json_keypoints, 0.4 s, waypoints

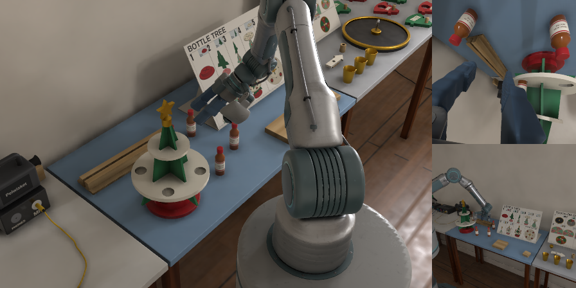R 541 -325 152, 48 53 -70, -73 68 0, 53. Base. Camera -177 644 1074, 43 -63 -65, -83 -56 0
{"arm": {"points": [483.0, -387.8, 235.8, 567.6, -349.3, 151.7, 514.4, -300.1, 152.0]}, "base": [0.0, 0.0, 0.000]}

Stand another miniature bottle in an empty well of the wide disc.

{"arm": {"points": [499.0, -446.3, 185.8, 591.2, -434.3, 101.7, 554.3, -371.9, 101.5]}, "base": [0.0, 0.1, 0.000]}
